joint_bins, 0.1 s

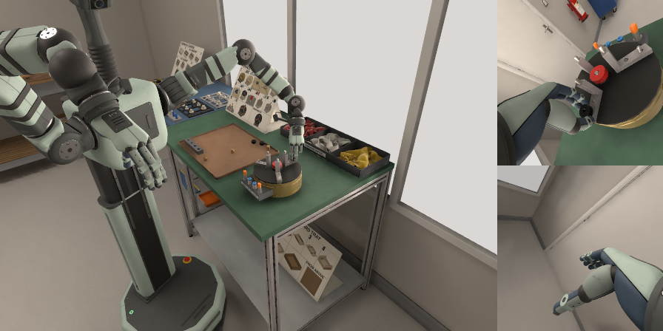R joints 168 24 26 92 45 -35 -29, 525 -249 458, 0 0 -100, 100 0 0, 81, tips 13 -10 103, 18 89 104, 3 89 105, -11 90 102. L joints 130 44 -24 82 -41 -39 -81, 457 429 109, 0 -1 -100, -52 86 -1, 20, tips 13 -23 104, 21 -55 105, 5 -58 105, -9 -36 47. Torso joints 798. Base. Camera 979 -505 762, -53 65 -54, 80 59 -7

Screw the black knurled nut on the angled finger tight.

128 128 128 128 128 128 128 255 128 128 128 128 128 128 128 128 128 128 128 128 140 125 122 149 142 159 147 83 128 129 128 128 127 128 128 127 128 128 128 128 128 128 128 128
